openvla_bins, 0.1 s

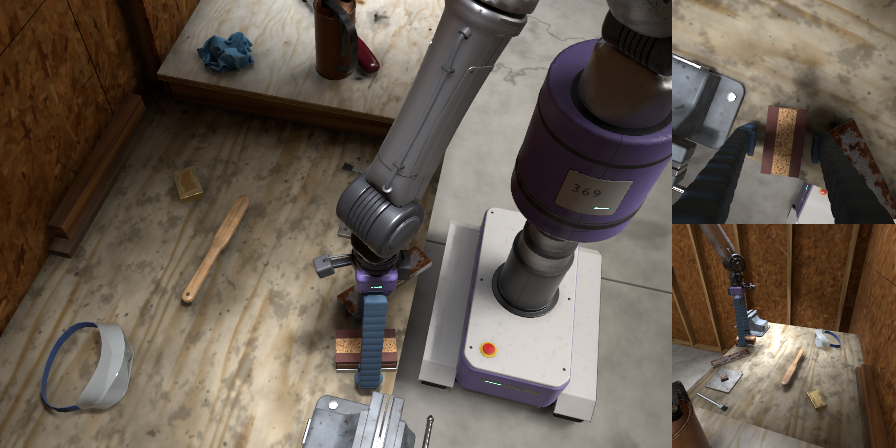R 56 217 1175, 0 56 83, -2 -83 56, 92. Camera 1139, 0 -56 -83

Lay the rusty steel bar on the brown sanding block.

129 116 119 128 126 126 123
